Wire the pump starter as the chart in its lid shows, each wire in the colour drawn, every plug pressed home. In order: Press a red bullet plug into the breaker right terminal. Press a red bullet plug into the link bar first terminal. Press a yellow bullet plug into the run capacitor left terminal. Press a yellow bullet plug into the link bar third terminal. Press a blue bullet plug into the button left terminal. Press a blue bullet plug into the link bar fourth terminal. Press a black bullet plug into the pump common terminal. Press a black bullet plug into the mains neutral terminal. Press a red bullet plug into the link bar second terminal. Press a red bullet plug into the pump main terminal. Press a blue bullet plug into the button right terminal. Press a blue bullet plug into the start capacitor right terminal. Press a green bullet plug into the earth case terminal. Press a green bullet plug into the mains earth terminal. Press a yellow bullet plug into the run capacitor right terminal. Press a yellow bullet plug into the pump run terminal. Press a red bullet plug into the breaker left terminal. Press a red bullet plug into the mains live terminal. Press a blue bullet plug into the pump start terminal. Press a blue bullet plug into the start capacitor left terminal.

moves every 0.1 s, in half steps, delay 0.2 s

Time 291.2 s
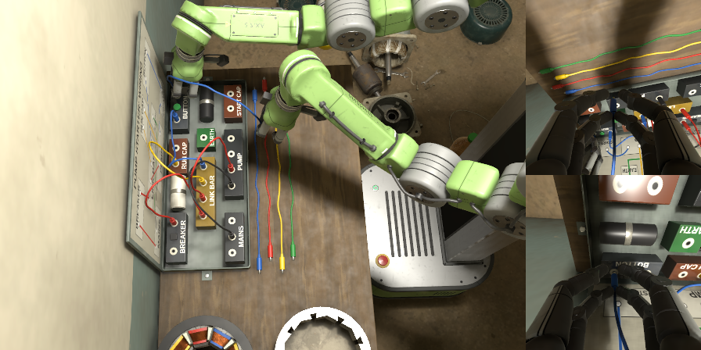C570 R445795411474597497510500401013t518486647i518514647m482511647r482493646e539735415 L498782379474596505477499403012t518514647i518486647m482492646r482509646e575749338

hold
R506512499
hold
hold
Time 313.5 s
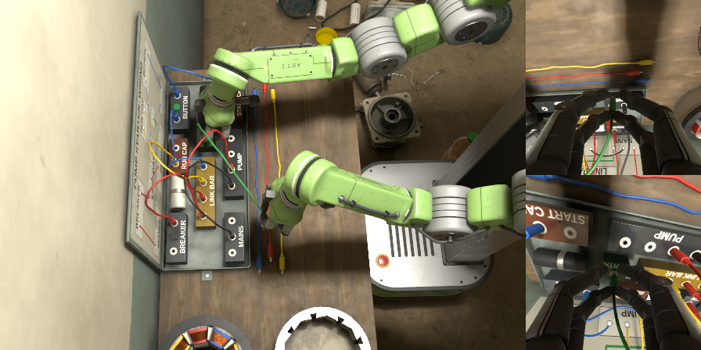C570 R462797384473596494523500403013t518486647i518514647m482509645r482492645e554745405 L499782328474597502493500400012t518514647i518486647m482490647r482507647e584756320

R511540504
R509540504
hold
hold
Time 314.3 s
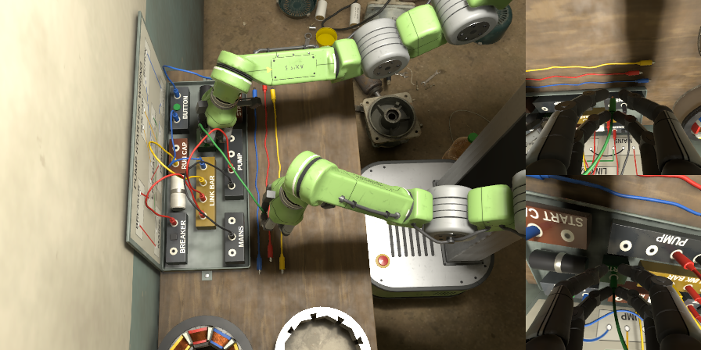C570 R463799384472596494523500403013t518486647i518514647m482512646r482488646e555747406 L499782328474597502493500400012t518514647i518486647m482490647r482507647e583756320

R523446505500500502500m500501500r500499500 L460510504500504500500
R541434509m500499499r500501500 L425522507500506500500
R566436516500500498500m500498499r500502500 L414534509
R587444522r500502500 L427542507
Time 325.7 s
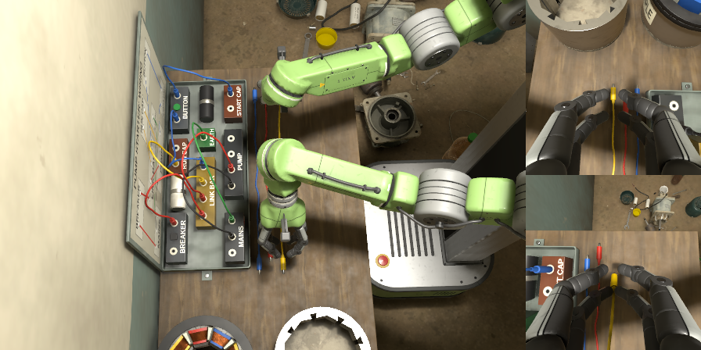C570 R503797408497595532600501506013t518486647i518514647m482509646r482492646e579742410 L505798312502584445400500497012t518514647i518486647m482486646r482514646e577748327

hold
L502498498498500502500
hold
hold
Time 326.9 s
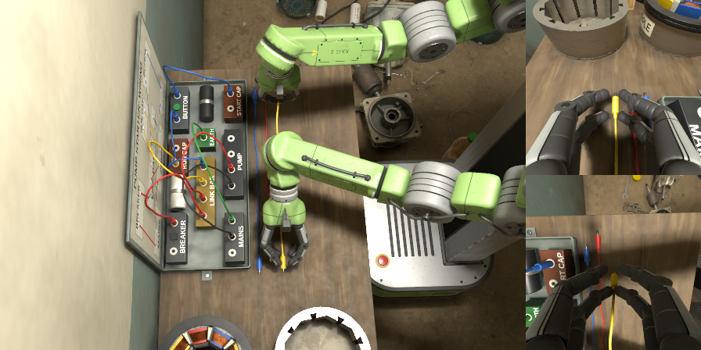C570 R503796407500599514600500503013t518486647i518514647m482509646r482492646e578742412 L508809311498565424400500503012t518514647i518486647m482486646r482514646e579752330

L519502506465512503500
L511506506463508502500
L500506508463504502500
L498510508465502503500
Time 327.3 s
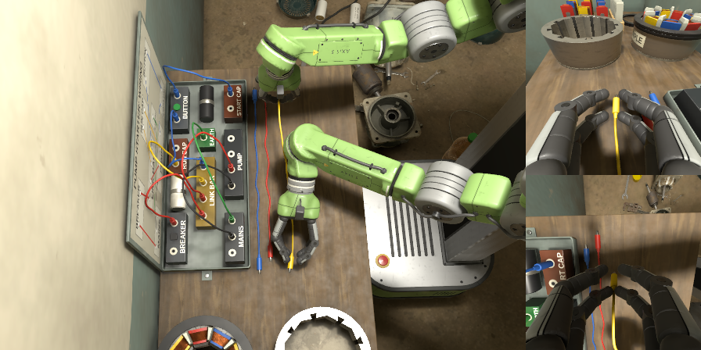C570 R503795407499599514600500503013t518486647i518514647m482509646r482492646e578742412 L511809312489544411401500512012t518514647i518486647m482486646r482514646e581754332

L499506504477500501500
L502504500492500500500r500502501
hold
Lr500503501
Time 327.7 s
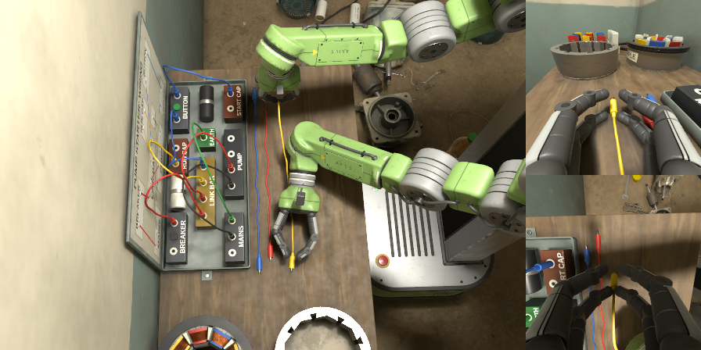C570 R503796407500599514600500503013t518486647i518514647m482509646r482492646e578742412 L511809313488527405401501513012t518514647i518486647m482485647r482512646e575754337

hold
Lm500518494r500485495
Lm500519494r500484495
Lm500512496r500486496
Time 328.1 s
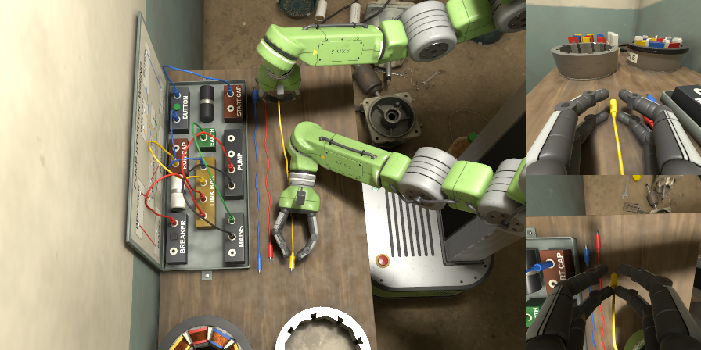C570 R503795407499599514600500503013t518486647i518514647m482509646r482492646e578742412 L511809313487527405401501513012t518514647i518486647m482486646r482513646e575754337

Lm499509497r498489497
L505502497m499510496r498490496
Lr497491496
Lr497491496
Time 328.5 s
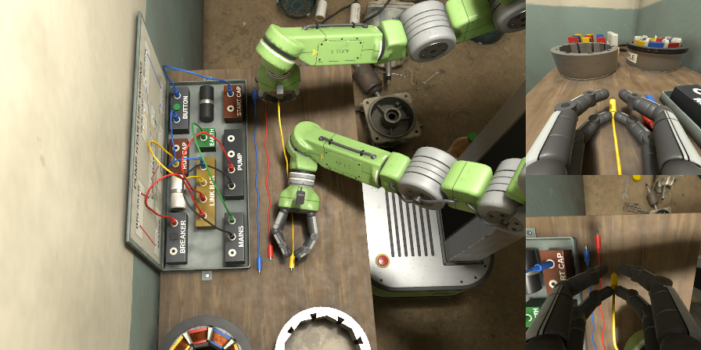C570 R503796407500599514600500503013t518486647i518514647m482509646r482492646e578742412 L510809313487527405401501514012t518514647i518486647m482491646r482509646e575754337

Lr497491497
Lm500509496r496492497
hold
hold
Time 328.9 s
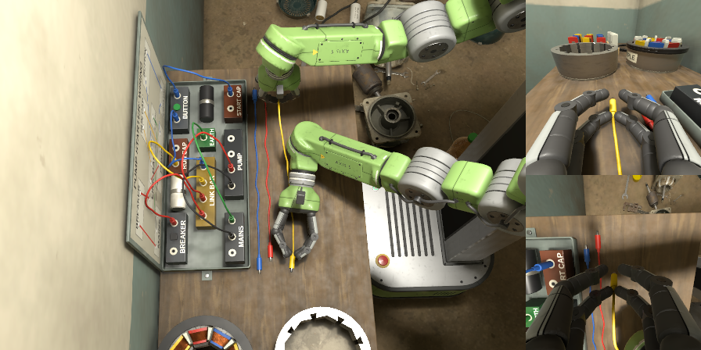C570 R503795407500599514600500503013t518486647i518514647m482509646r482492646e578742412 L510809313487527405401501514012t518514647i518486647m482491646r482509646e576754337

L503486496
R502496498500504500500 L503472496504496501500
R501488496495522505500 L500460502516486512500
R502478492490542508500 L496456509528474520500
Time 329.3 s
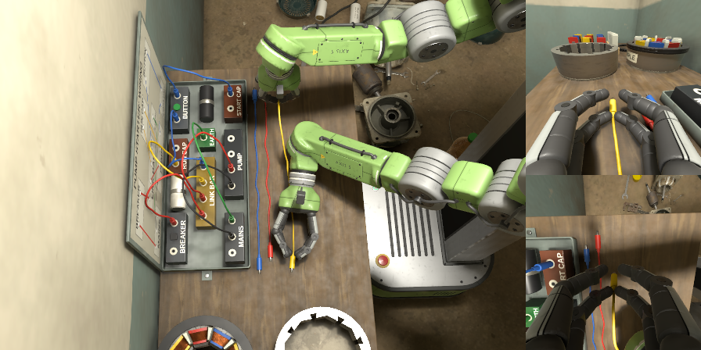C570 R503796407500599514600500503013t518486647i518514647m482509646r482492646e578742412 L511807313488528405401501513012t518514647i518486647m482491646r482509646e577753336

R502472490488552510500e500504502 L495454513535468526500e489470494
R500472490488554510500e502510502 L495456513537468526500e492472490
R498472489487554512500e504510503 L496458511537468526500e494476489
R499474487488554510500 L496458511537468526500e495480487
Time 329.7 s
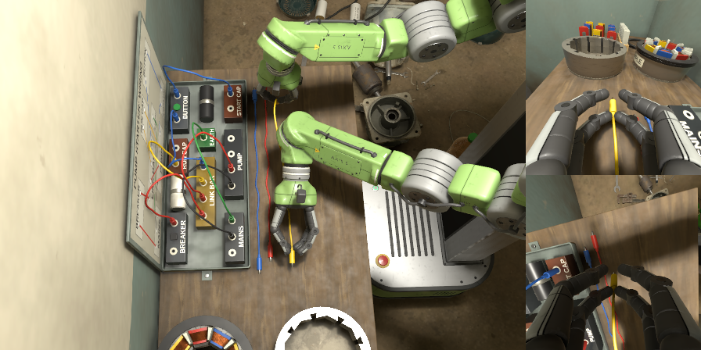C570 R503791405497600508596505473013t518486647i518514647m482509646r482492646e579743413 L510799315499546411401486494012t518514647i518486647m482491646r482509646e576748335

R499476485488552510500 L495460513537466528500e495480487
R497480483488552510500 L495464515537466526500
R497482483488552510500 L494470521537468526500
R495486483490552510500 L490474527535468526500e496486489
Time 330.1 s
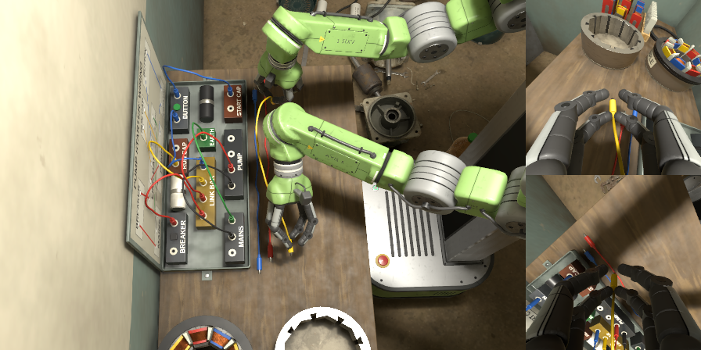C570 R502786402491600501578508438013t518486647i518514647m482509646r482492646e580746413 L509792318506569428410472465012t518514647i518486647m482491646r482509646e575745332

R494488482490554510500 L490480530535468526500e496482489
R492488480487554512500e498508498 L487484532537468526500e501490488
R492488480487552512500e504500499 L487486534537468526500e505500487
R490488480488550510500e504496499 L489486534537468526500e507510487
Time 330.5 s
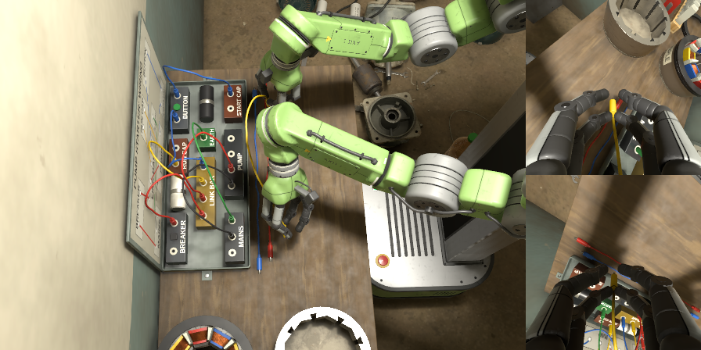C570 R500783399484599498548506413013t518486647i518514647m482509646r482492646e581749413 L506787325505587450427469439012t518514647i518486647m482491646r482509646e575742329

R473490482490536508500 L489486534537468526500
R450492485492518509500 L488486536539468527500
R418494491495494505500 L486486536537468526500
R393498492498474502500 L486488538537468526500
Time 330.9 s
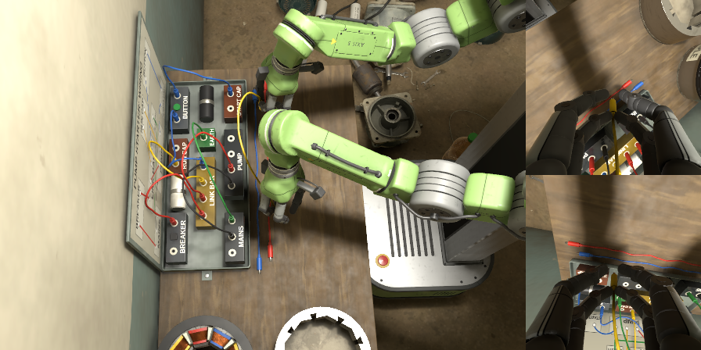C570 R495781395476597496520501402013t518486647i518514647m482509646r482492646e579748412 L503785333496597476450477416012t518514647i518486647m482491646r482509646e577746327

R381498491498462502500 L485488540537468526500
R380500487500458502500 L486488536535470526500
R387502472500460502500 L493490523523480517500
R398508458500464502500
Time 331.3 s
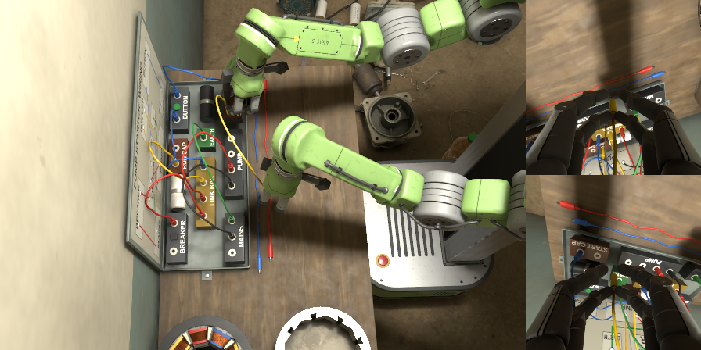C570 R472781392477597490537499407013t518486647i518514647m482509646r482492646e557741410 L499782342480598500474495404012t518514647i518486647m482491646r482509646e581754325

R416524452499472504500
R436540456499482504500
R458544469
R474534480
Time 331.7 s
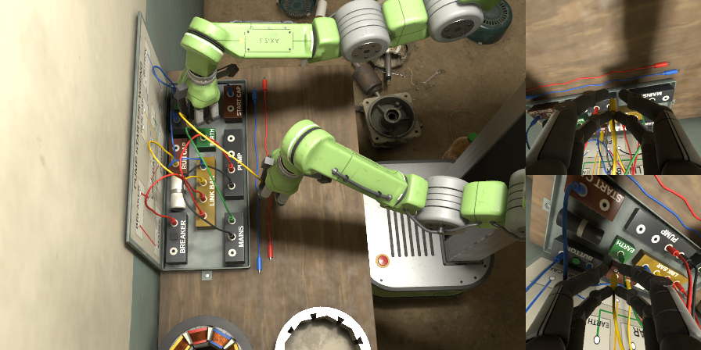C570 R452786384480597485557499418013t518486647i518514647m482509646r482492646e539731406 L498782344475597505480500402012t518514647i518486647m482491646r482509646e582756324

R482522486
R486510489
R493504492 L502500500
hold
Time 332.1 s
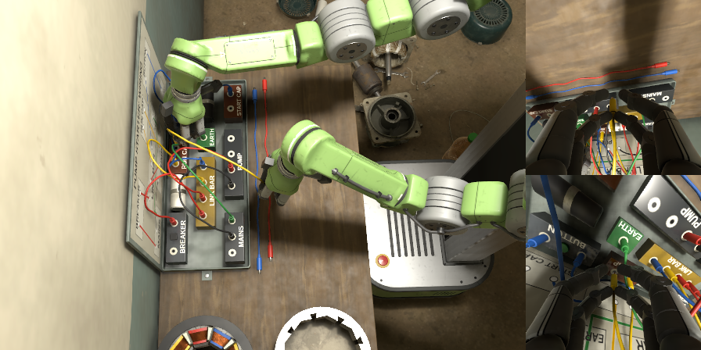C570 R446792380480597484559499419012t518486647i518513646m482509646r482492646e534727404 L499782344475597505480500402012t518514647i518486647m482491646r482509646e582756324

hold
R502498500
hold
R502500500502498502500
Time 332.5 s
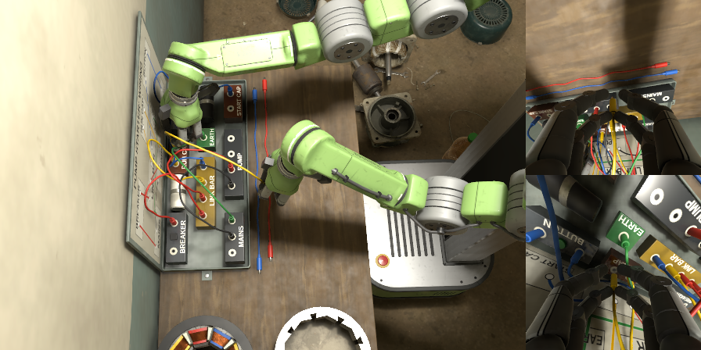C570 R445792379479597484559499419012t518486647i518513646m482509646r482492646e534727404 L499782344475597505480500402012t518514647i518486647m482491646r482509646e582756324

R504504499
R504508499502500502500
R504510499
R502512500
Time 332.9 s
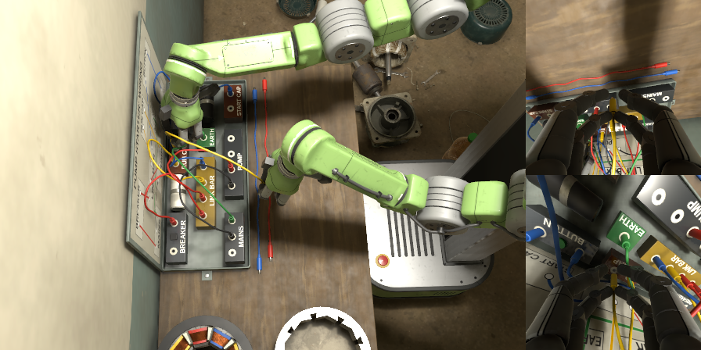C570 R445793379478596485559501420012t518486647i518513646m482509646r482492646e535728403 L499782344475597505480500402012t518514647i518486647m482491646r482509646e582756324

R502512500
R502512500
R507514497
R507514497
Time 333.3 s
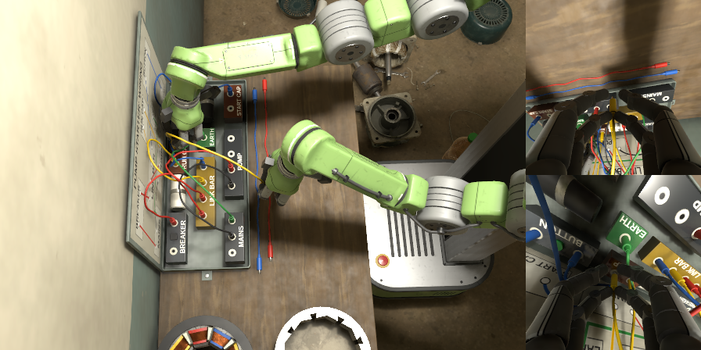C570 R445795379478596485559501419012t518486647i518513646m482509646r482491646e535728403 L499782344475597505480500402012t518514647i518486647m482491646r482509646e582756324

R506512499
hold
hold
R506518499
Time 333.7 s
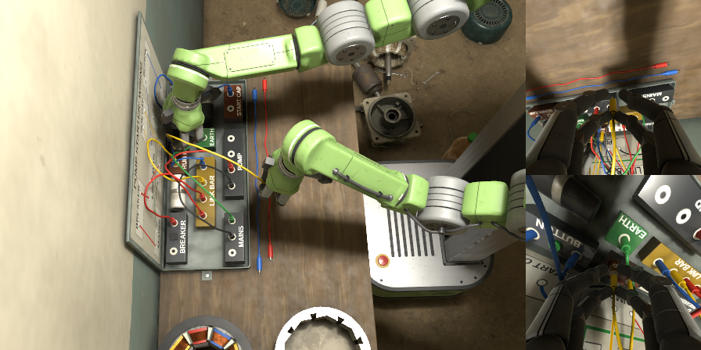C570 R445796378477596485559501419012t518486647i518513646m482509646r482491646e535729403 L499782344475597505480500402012t518514647i518486647m482491646r482509646e582756324

R508526500
R512532501
R514536503
R510530502
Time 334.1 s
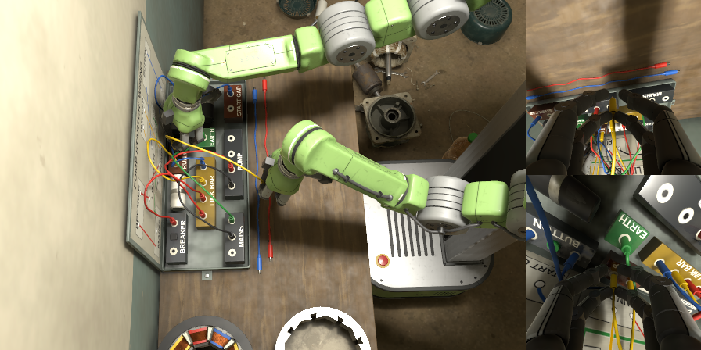C570 R446798378477596485559502419012t518486647i518513646m482508645r482491645e535730403 L499782344475597505480500402012t518514647i518486647m482491646r482509646e582756324

hold
hold
R508518502m500507502r500494502
R506506501503500496500m500508503r500493503
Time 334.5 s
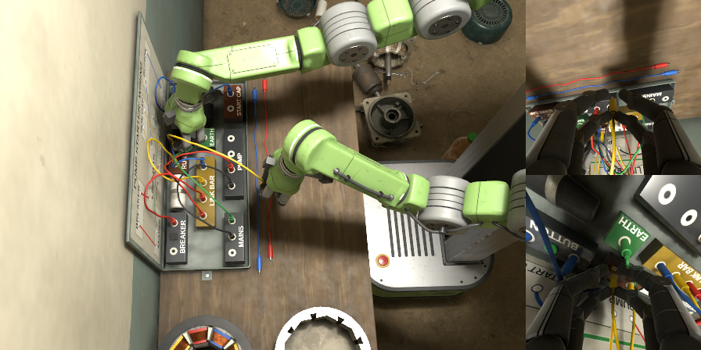C570 R446798378476596484559502419012t518486647i518513646m482508645r482491645e536730403 L499782344475597505480500402012t518514647i518486647m482491646r482509646e582756324

R506490501502500500500i500502501m500509503r500493502
R506470501
R517452508500500502500m500501500r500499500
R531438519m500498499r500502499
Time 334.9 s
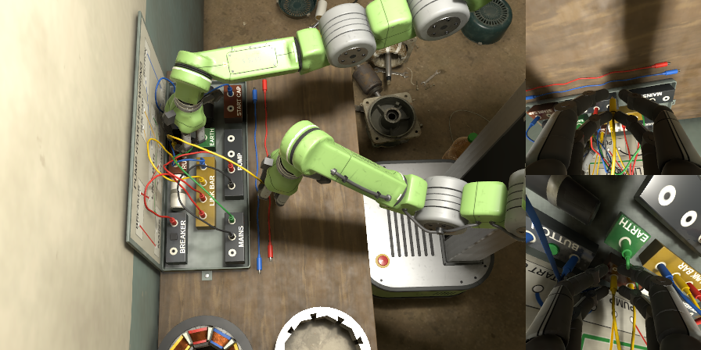C570 R446796379476596485559502419013t518486647i518514647m482516647r482484647e537732403 L498782344475597505480500402012t518514647i518486647m482491646r482509646e582756324

R550436533500504500500
R566440545498510498500
R581458552499520494500r500501500e559540523 Le496498501
R593478554499530494500
